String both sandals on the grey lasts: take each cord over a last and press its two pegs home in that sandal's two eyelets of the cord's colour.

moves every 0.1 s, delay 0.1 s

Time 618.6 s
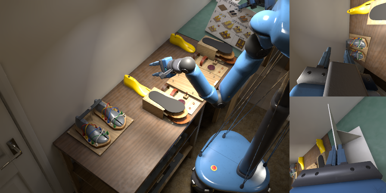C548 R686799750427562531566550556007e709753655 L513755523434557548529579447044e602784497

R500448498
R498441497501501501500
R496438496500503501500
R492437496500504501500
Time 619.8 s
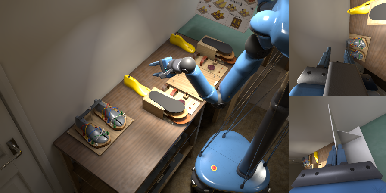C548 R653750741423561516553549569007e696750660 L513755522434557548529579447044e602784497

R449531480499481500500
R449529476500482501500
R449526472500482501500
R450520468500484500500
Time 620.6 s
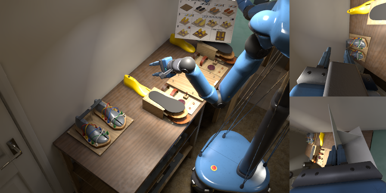C548 R611769718424561478515549586007e674753655 L513755523434557548529579447044e602784497

R453500456500488500500
R454500456499488500500
R455499456499487500500
R455499455499487500500
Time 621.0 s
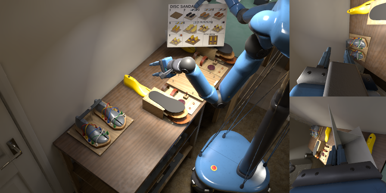C548 R587769696431562463497549587007e663756649 L513755522434557548529579447044e602784497

R456499454500487500500
R457500453500488501500
R458500452499488500500
R459500452499489500500
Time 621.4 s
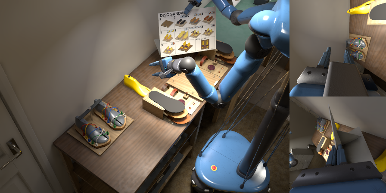C548 R568770675439561450480549585007e651755643 L513755523434557548529579447044e602784497

R460500451500490500500
R460501450500491500500
R461500450500492500500
R463500449499493500500
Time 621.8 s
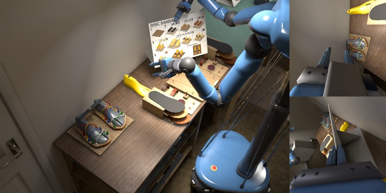C548 R549770653448562441468549581007e639752636 L513755523434557548529579447044e602784497

R464500448499494500500
R466499447500496500500
R468499445500497500500
R472499443
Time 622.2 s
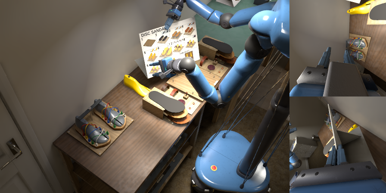C548 R535770633452562437462549578007e629750627 L513755523434557548529579447044e602784497

R475499442499501500500
R481500440500503500500
R487500439500503500500
R494500437
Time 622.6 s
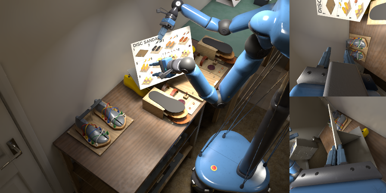C548 R523770604451562438463549579007e625752614 L513755522434557548529579447044e602784497

R500500436499498499500
R507501437499492499500
R512501438499487500500
R516500438499483500500
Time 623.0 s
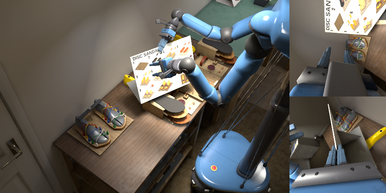C548 R524770576456562435458550576007e625758600 L513755522434557548529579447044e602784497

R519498441500480499500
R519498449500479500500
R517497459499481500500
R513498474499487500500
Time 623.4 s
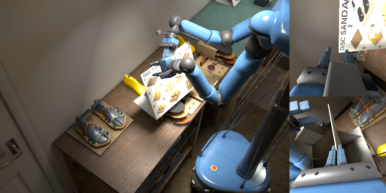C548 R532769551477562425437549560007e623757591 L513755522434557548529579447044e602784497

R508498486499493500500
R504499494500496500500
R503500497
hold
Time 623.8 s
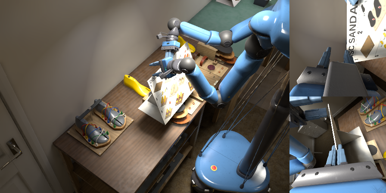C548 R535768545485562423431549553007e621755588 L513755522434557548529579447044e602784497

R501500500499500499500
hold
hold
hold
B500503500
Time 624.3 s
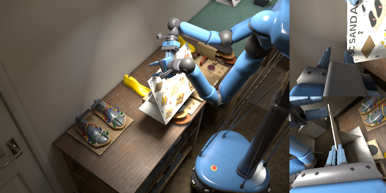C548 R535768545485561422431550553007e621754588 L513755522434557548529579447044e602784497

B500510500
R500501499 B500518500
B500525500
B500531500
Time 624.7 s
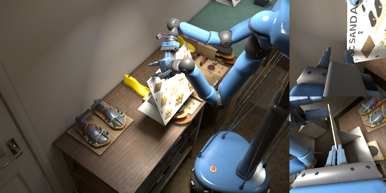C548 R534768543485561422431550553007e618754585 L512754520433557548529579446044e599784494

B500537499
B500541499
B500545499
B500548500
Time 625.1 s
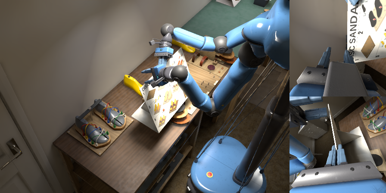C548 R523769529485561423431550553007e609755572 L502755507434557548529579447044e590784482

B500551500
B500552500
B500552499
B500551499
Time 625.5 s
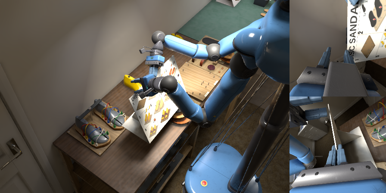C548 R511768512485561422431550553007e596754555 L489755489434557548529579446044e577784464

B500550499
B500547500
B500544500
B500539500
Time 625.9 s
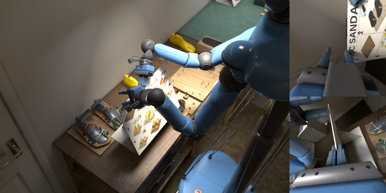C548 R497769494485561423432550553007e583754537 L475755471434557549529579447044e564784446

B500533499
B500527499
B500521500
B500514500
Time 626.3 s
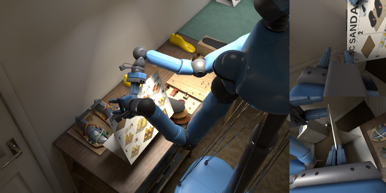C548 R488769482485562423432550553007e574754525 L466755459434557549529579447044e555784434

B500507500
hold
hold
hold
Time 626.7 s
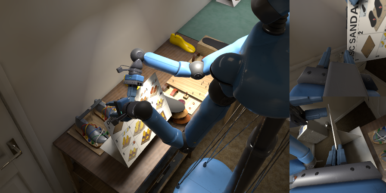C548 R486769479485562423432550553007e572754521 L464755456434557549529579447044e552784431

hold
hold
R500502499
R500506499
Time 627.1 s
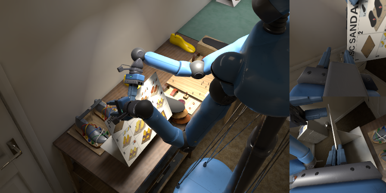C548 R486769479485561423432550553007e572754522 L464755457434557549529579446044e552784431

R501512500
R503522500
R503531499500499500500
R502538499
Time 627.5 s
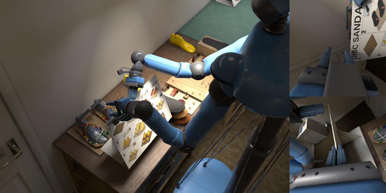C548 R486774479485561423432550553007e573756521 L464755456434557549529579446044e552784431

R501541499
R501541500
R500537500
R500532501
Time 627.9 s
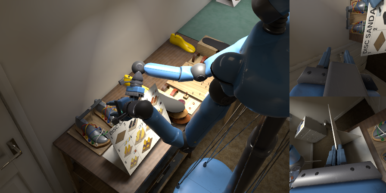C548 R487792478485561422431550552007e575758521 L464755456434557549529579446044e552784431

R501525501
R501518501
R501513500
R501510500
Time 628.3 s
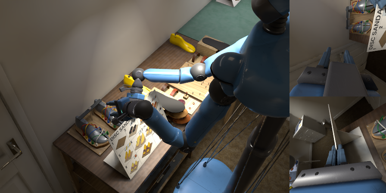C548 R487803478485561422431550552007e575758521 L464755456434557549529579446044e552784431

R501507500
R500505500
R500503499
R500504499
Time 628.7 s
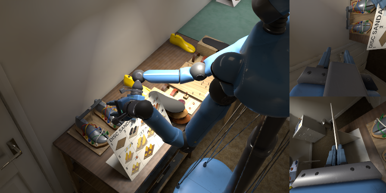C548 R487806479485561422431550552007e574757521 L464755456434557549529579446044e552784431

hold
hold
R500504499500500500523
hold
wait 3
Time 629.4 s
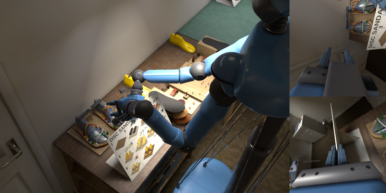C548 R487806479485561422431550552016e574757521 L464755456434557549529579446044e552784431

hold
hold
hold
hold
R502496507500500500514
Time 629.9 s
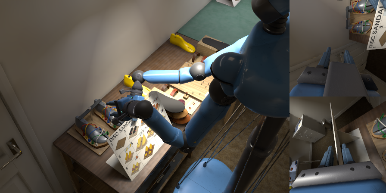C548 R487806478485561422431550552030e574757521 L464755456434557549529579446044e552784431

R503490515
R505482524
R506476531
R508474535
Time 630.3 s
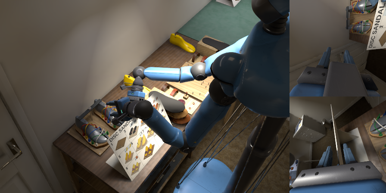C548 R488801484485561422431550553043e576759524 L464755456434557549529579446044e552784431

R507474534
R505480526
R503487517
R502494508
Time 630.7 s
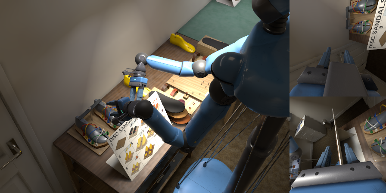C548 R491791499485561422431550553044e578760530 L464755457434557549529579446044e552784431

hold
hold
hold
hold
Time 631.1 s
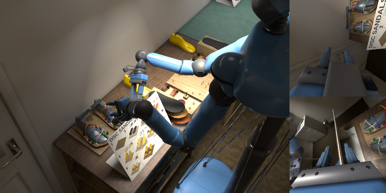C548 R491789501485561422431550552044e578760531 L464755456434557549529579446044e552784431

hold
hold
hold
hold
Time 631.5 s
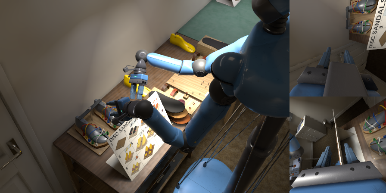C548 R491789501485561422431550552044e578760531 L464755456434557549529579446044e552784431

hold
hold
hold
hold
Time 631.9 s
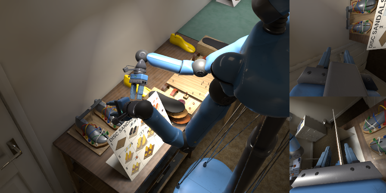C548 R491789501485561422431550552044e578760531 L464755456434557549529579446044e552784431

done
